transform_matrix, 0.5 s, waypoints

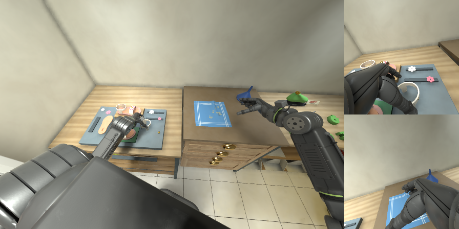R 579 -105 281, 3 84 -55, 100 -6 -5, 81, tips 13 -10 103, 18 89 104, 3 90 105, -11 90 102, -24 88 86. L 423 354 97, 36 -31 -88, -67 -74 -2, 51, tips 13 5 105, 13 -82 106, 5 -36 62, -8 -34 55, -18 -33 50. Base. Camera 122 32 666, 57 26 -78, 41 -91 0
right matrix: 0.071 0.997 0.025 0.579 0.543 -0.060 0.838 -0.105 0.837 -0.046 -0.545 0.281; gripper: 0.081; thumb: 0.013 -0.010 0.103; index: 0.018 0.089 0.104; middle: 0.003 0.090 0.105; ring: -0.011 0.090 0.102; little: -0.024 0.088 0.086
left matrix: 0.650 -0.669 0.361 0.423 -0.595 -0.743 -0.306 0.354 0.473 -0.016 -0.881 0.097; gripper: 0.051; thumb: 0.013 0.005 0.105; index: 0.013 -0.082 0.106; middle: 0.005 -0.036 0.062; ring: -0.008 -0.034 0.055; little: -0.018 -0.033 0.050
base: 0.000 0.000 0.000

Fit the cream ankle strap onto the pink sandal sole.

right matrix: 0.071 0.997 0.026 0.579 0.542 -0.060 0.838 -0.105 0.837 -0.045 -0.545 0.281
left matrix: 0.655 -0.663 0.362 0.423 -0.590 -0.748 -0.303 0.354 0.472 -0.015 -0.881 0.079; gripper: 0.057; thumb: 0.013 0.008 0.104; index: 0.013 -0.086 0.105; ring: -0.009 -0.034 0.056; little: -0.018 -0.032 0.050
